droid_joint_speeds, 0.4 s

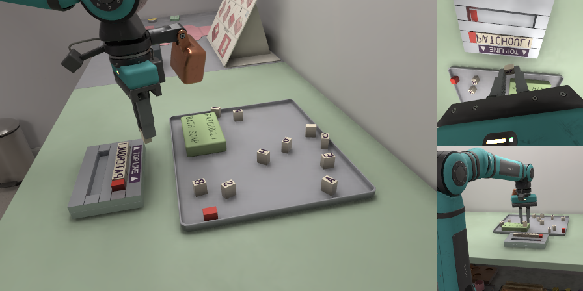R joints -3 -7 109 0 77 -29, 585 28 85, 1 0 -100, -54 84 0, 19. Camera 769 -464 349, -10 85 -52, 99 7 -8

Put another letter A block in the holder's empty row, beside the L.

[-0.03, -0.18, 0.17, 0.00, 0.00, -1.32, 1.00]
